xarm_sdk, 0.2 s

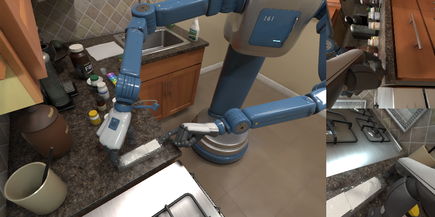R 865 -581 31, -7 1 -100, 97 -23 -7, 55, tips 21 14 177, 21 119 178, 9 62 106, -14 57 94, -30 56 85. L 809 -364 7, 69 -36 -63, 26 93 -25, 0, tips 47 -111 134, 41 -156 172, 8 -57 91, -14 -53 83, -31 -53 77. Camera 1181 -356 642, -69 -15 -70, -23 97 2
right.set_servo_cartesian([864.7, -581.3, 31.4, -175.9, 0.3, 76.8])
right.set_gripper_position(345)
right.move_thumb(21.4, 13.9, 176.8)
right.move_index(21.0, 119.3, 178.2)
right.move_middle(8.9, 61.8, 105.6)
right.move_ring(-14.0, 57.2, 93.6)
right.move_little(-30.5, 55.8, 84.5)
left.set_servo_cartesian([808.8, -363.9, 7.4, -158.2, 47.6, -179.4])
left.set_gripper_position(0)
left.move_thumb(46.6, -110.7, 134.4)
left.move_index(40.8, -156.1, 172.0)
left.move_middle(7.5, -57.1, 91.0)
left.move_ring(-13.7, -53.3, 83.0)
left.move_little(-31.4, -52.9, 77.0)

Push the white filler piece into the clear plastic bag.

right.set_servo_cartesian([860.7, -576.9, 31.7, -175.8, 0.3, 76.8])
right.move_thumb(21.4, 13.6, 176.8)
right.move_index(21.1, 119.1, 178.2)
right.move_middle(8.8, 61.6, 105.1)
right.move_ring(-14.0, 57.0, 93.4)
right.move_little(-30.1, 56.3, 84.0)
left.set_servo_cartesian([802.4, -356.3, 6.9, -158.1, 47.6, -179.3])
left.move_thumb(46.6, -110.6, 134.4)
left.move_index(40.8, -156.0, 172.1)
left.move_middle(7.5, -56.3, 91.6)
left.move_ring(-13.8, -53.4, 82.8)
left.move_little(-31.2, -52.9, 77.7)
